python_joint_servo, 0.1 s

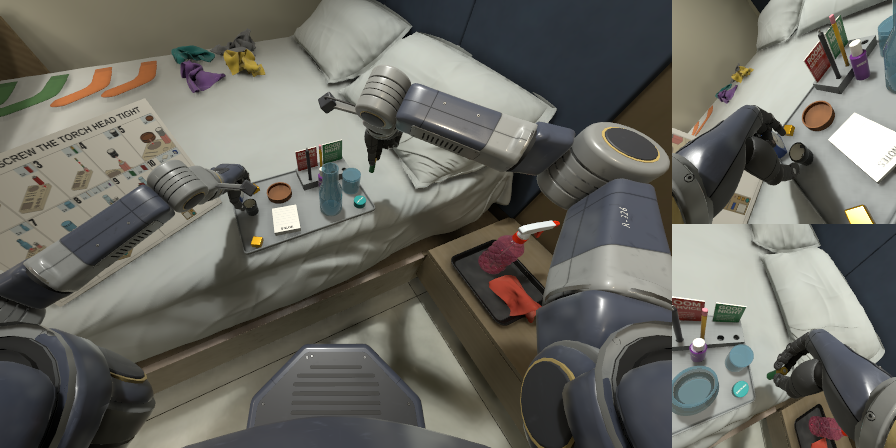R joints 23 92 -84 84 55 -88 79, 592 -93 359, 1 0 -100, 95 -32 1, 5, tips 15 36 124, 24 54 125, 6 57 125, -10 43 56, -22 41 51. L joints 65 69 -90 107 39 -60 44, 542 242 272, 17 -1 -99, -98 6 -17, 32, tips 15 -14 124, 15 -79 125, 6 -43 74, -10 -40 66, -22 -39 60. Torso joints 258. Base. Head 0 54. Camera 106 1 757, 58 0 -82, 0 -100 0
right.servo_j([0.394, 1.610, -1.472, 1.464, 0.952, -1.543, 1.371])
right.gripper.move(0.005)
right.move_thumb(0.015, 0.036, 0.124)
right.move_index(0.024, 0.054, 0.125)
right.move_middle(0.006, 0.057, 0.125)
right.move_ring(-0.010, 0.043, 0.056)
right.move_little(-0.022, 0.041, 0.051)
left.servo_j([1.133, 1.207, -1.564, 1.860, 0.688, -1.044, 0.767])
left.gripper.move(0.032)
left.move_thumb(0.015, -0.014, 0.124)
left.move_index(0.015, -0.079, 0.125)
left.move_middle(0.006, -0.043, 0.074)
left.move_ring(-0.010, -0.040, 0.066)
left.move_little(-0.022, -0.039, 0.060)
torso.move(0.258)
base.move(0.000, 0.000, 0.000)
head.move(-0.001, 0.950)

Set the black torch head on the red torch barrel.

right.servo_j([0.543, 1.630, -1.423, 1.668, 1.005, -1.583, 1.353])
right.gripper.move(0.000)
right.move_thumb(0.016, 0.049, 0.120)
right.move_index(0.023, 0.048, 0.123)
right.move_middle(0.006, 0.050, 0.122)
right.move_ring(-0.010, 0.042, 0.056)
right.move_little(-0.022, 0.042, 0.051)
left.servo_j([1.136, 1.178, -1.589, 1.839, 0.646, -1.010, 0.770])
left.move_middle(0.006, -0.043, 0.075)
left.move_little(-0.021, -0.038, 0.059)
